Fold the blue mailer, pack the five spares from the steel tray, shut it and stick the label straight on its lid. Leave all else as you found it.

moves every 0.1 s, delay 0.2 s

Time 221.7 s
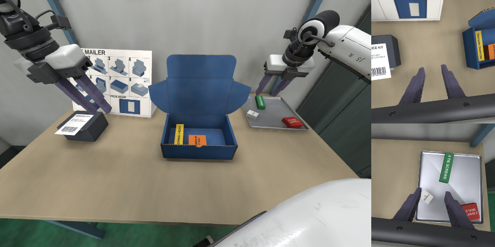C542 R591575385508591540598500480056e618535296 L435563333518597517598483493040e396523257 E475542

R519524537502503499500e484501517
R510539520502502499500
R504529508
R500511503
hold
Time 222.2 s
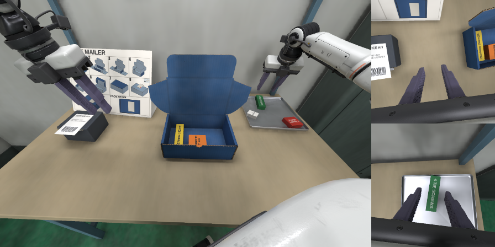C542 R602584404510591540597500474056e610535305 L435563333518597517598483493040e396523257 E475542

hold
R500510500
R500519500
R501523500
R501522500
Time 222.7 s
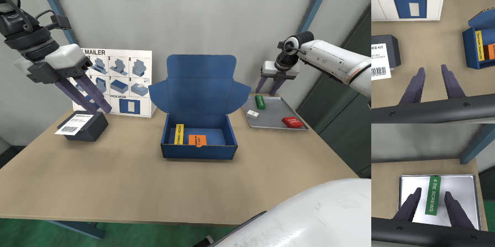C542 R603590405511591541597500474056e611537304 L435563333518597517598483493040e396523257 E475542

R501522500
R500521500500500500460
R500513500500500500460
R500504500500500500460
hold
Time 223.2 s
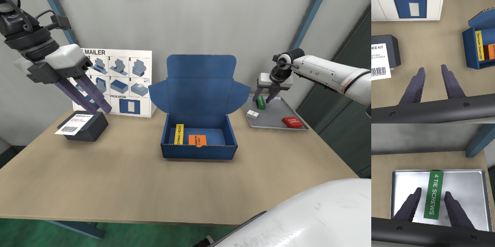C542 R603601405511591541597500474056e611539304 L435563333518597517598483493040e396523257 E475542

R501499500500500500460
R500500500500500500467
R500495500
R500471500
R499445500
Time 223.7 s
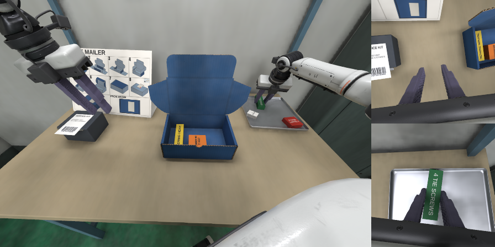C542 R603602405511591541596500474034e611539304 L435563333518597517598483493040e396523257 E475542

R496438495500499500500
R492447487500498500500
R483467470500497500500
R473487454500496500500
R468497445500495500500
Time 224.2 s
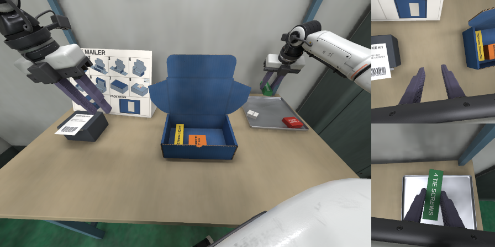C542 R600576401510591541597500476034e614535301 L435563333518597516598483493040e396523257 E475542

R467501442499495500500
R466501441498495501500
R466501440498494501500
R466502440499494501500
R466502441499495501500
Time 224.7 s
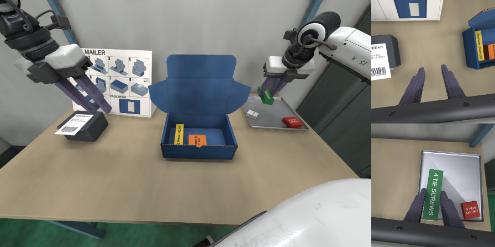C542 R583574370507590543599500485034e624538286 L435563333518597516598483493040e396523257 E475542

R466502441498495500500
R464501444498495500500
R458501458499496501500
R450502474499497501500
R441502492e464482554
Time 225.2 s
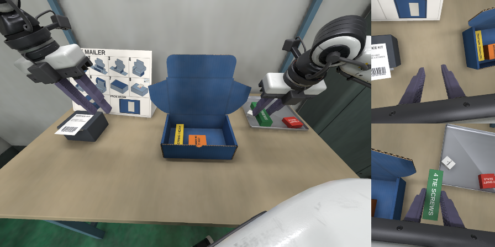C542 R563575340503590543600500494034e625538284 L435563333518597516598483493040e396523257 E475542

R437503504499499500500
R444510509
R455524506
R474542504
R491555501
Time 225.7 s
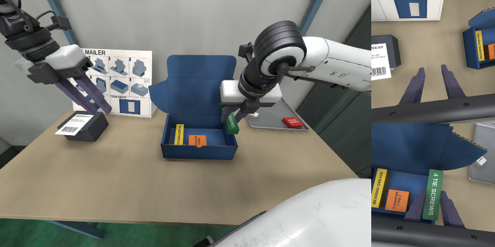C542 R533579339503591542600499496034e604531311 L435563333518597517598483493040e396524257 E475542

R499544499e502514499
R501524499e502506498
R501514499e503503498
R501513499e502504499
R500508499
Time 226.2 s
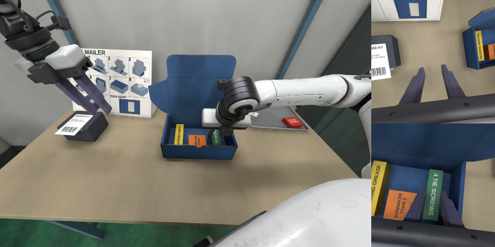C542 R528598339502590543600500496034e602536312 L435563333518597517598483493040e396523257 E475542

hold
hold
hold
R500500500500500500515
R500500500500500500508
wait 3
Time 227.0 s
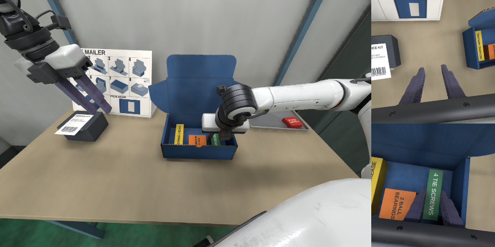C542 R529602339502591542600500496034e603538312 L435563333518597517598483493040e396523257 E475542

hold
R500486500
R500460501
R504446500500500500536
R510447498
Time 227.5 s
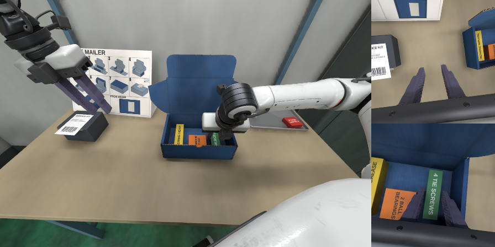C542 R528599339501591542600500496042e603537312 L435563333518597517598483493040e396523257 E475542

R525460496
R543477493
R556489491
R560493492
R559495498499499499500
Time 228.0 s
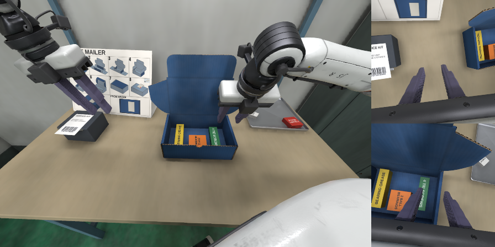C542 R543575337501591543600501497073e617534297 L435563333518597517598483493040e396523257 E475542

R558497509499497499500
R557498519500496499500e517518454
R556499524500496499500e511517465
R555499526500495500500
R555499528501495500500
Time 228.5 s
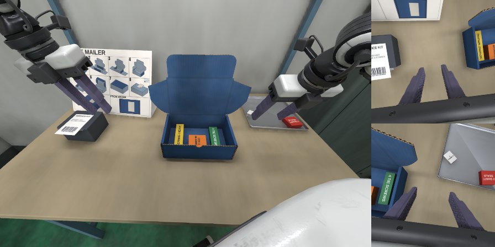C542 R575573340499591542600500502078e631543269 L435563333518597517598483493040e396523257 E475542

R556500528501495499500
R556499528501495499500e500501498
R555500528500495499500e499501505
R552502527500495499500e498499510
R541514521501496499500
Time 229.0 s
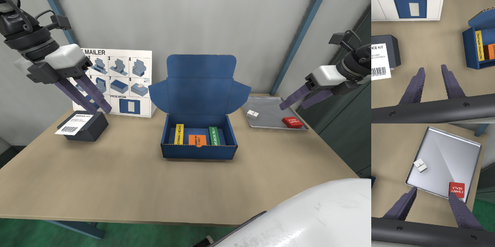C542 R606572355494591541599501512078e632545264 L435563333518597517598483493040e396523257 E475542

R524534513
R510536506
R502519503
R499504501
R499500500500500499500
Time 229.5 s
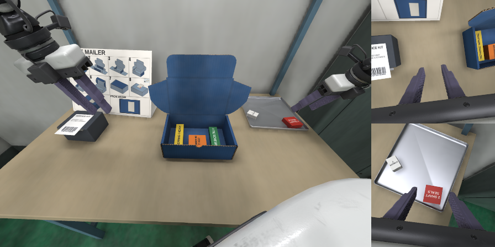C542 R622584362492591541599501517078e632545263 L435563333518597517598483493040e396523257 E475542

hold
R499506501500500500494
R499516501500501500500
R499522501500502500500
R498524500500502500500
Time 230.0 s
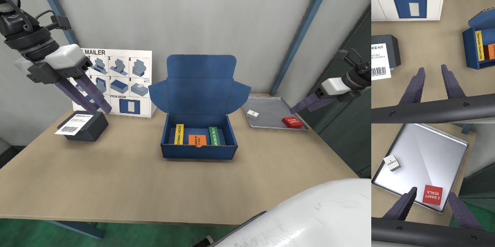C542 R622587363493591542599500516076e632545262 L435563333518597517598483493040e396523257 E475542

R499524500500502500500e500505497
R500523500
R499517501501500500460
R499509500500500500460
R500503499500500500460
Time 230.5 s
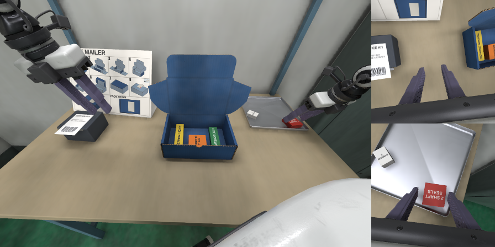C542 R621600363494591541599500513062e632546260 L435563333518597517598483493040e396523257 E475542

R500503499500500500490
R501489500499500500490
R501463500499500500490
R499443500
R496442497e498496513
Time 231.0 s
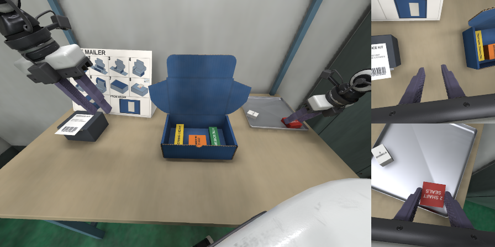C542 R621596363495591542599500513055e632546261 L435563333518597517598483493040e396523257 E475542

R484457492500501500500e498499511
R466477484500503500500e499502503
R453491477500504500500
R447498474499504501500
R445501473499504501500
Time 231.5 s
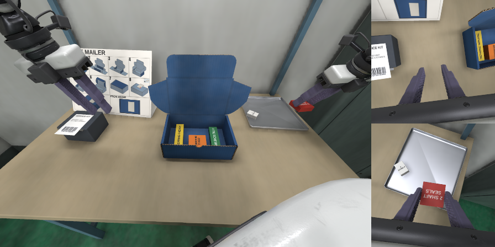C542 R613574359496591542599500511055e631545264 L435563333518597516598483493040e396523257 E475542

R444502473499504501500e498497509
R443502472499504501500e497497516
R443501472499504501500e494493525
R443501474499504500500
R443501479499504500500
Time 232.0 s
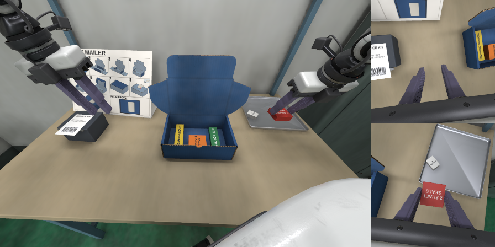C542 R580574343500590543600500502055e630543270 L435563333518597516598483493040e396524257 E475542

R442502489499503501500
R440502502
R439501511
R439501515e452481553
R439501516e447482546
